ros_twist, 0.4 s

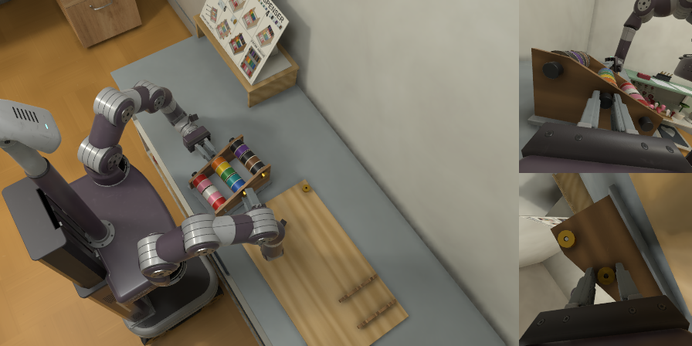R 421 -88 88, 20 97 -14, -31 -7 -95, 38. L 396 113 88, 11 -99 0, -99 -11 7, 23. Base. Camera 86 -603 1548, 26 35 -90, 83 -55 2

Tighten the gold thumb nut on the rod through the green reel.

right_twist: {linear: {x: -0.002, y: 0.007, z: -0.001}, angular: {x: 0.23, y: 0.28, z: 0.63}}
right_gripper: {position: 0.038}
left_twist: {linear: {x: 0.000, y: 0.000, z: 0.000}, angular: {x: 0.00, y: 0.00, z: 0.00}}
left_gripper: {position: 0.000}
cmd_vel: {linear: {x: 0.000, y: 0.000}, angular: {z: 0.000}}
